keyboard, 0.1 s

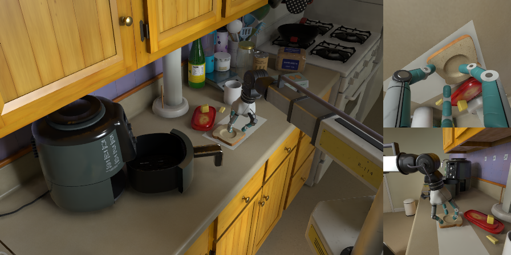R 182 837 1186, -22 97 14, -95 -24 18, 52, tips 0 -34 146, 30 17 146, -29 17 146. Camera 881, 0 58 81, 100 0 0

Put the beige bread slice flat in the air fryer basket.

-
